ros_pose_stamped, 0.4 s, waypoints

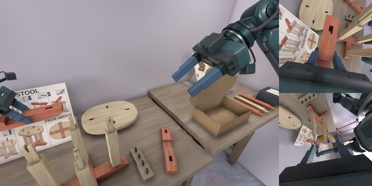R 378 -189 434, -2 75 -66, -100 -4 -1, 66. L 587 304 244, 12 -49 -86, -97 -24 0, 44. Base. Camera 118 -20 579, 84 -19 -51, -22 -98 0
right_pose: {position: {x: 0.3776, y: -0.1886, z: 0.4343}, orientation: {x: -0.658, y: 0.630, z: 0.294, w: 0.289}}
right_gripper: {position: 0.0657}
left_pose: {position: {x: 0.5873, y: 0.3037, z: 0.2444}, orientation: {x: 0.760, y: -0.595, z: 0.206, w: 0.160}}
left_gripper: {position: 0.0439}
base: {forward: 0.0000, left: 0.0000, turn_left: 0.000}

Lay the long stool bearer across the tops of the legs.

right_pose: {position: {x: 0.3766, y: -0.1885, z: 0.4349}, orientation: {x: -0.658, y: 0.630, z: 0.294, w: 0.289}}
left_pose: {position: {x: 0.5863, y: 0.3039, z: 0.2464}, orientation: {x: 0.760, y: -0.595, z: 0.205, w: 0.159}}
left_gripper: {position: 0.0339}
base: {forward: -0.0159, left: -0.0214, turn_left: 0.135}
